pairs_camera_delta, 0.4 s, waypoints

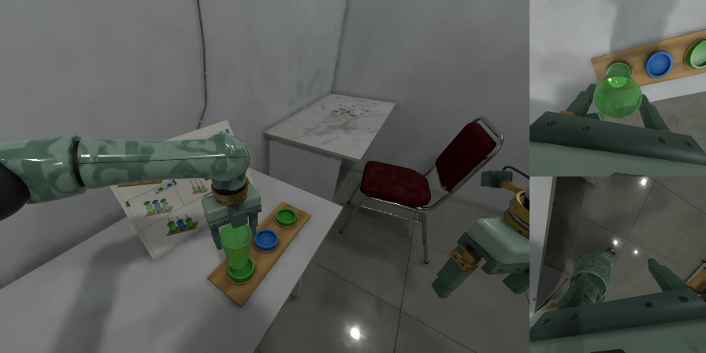R 314 159 307, 1 82 58, 100 -4 3, 102. L -66 138 485, 0 82 57, 89 -26 37, 74. Base. Head -5 35. Camera 542, 0 -82 -57

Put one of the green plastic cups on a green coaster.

R: position x=+0 y=+0 z=+0 | L: position x=+3 y=+15 z=+14 grip=-3 | base forward=+0 left=+0 turn_left=+0.0 | head pan=+0.1 tilt=+0.0
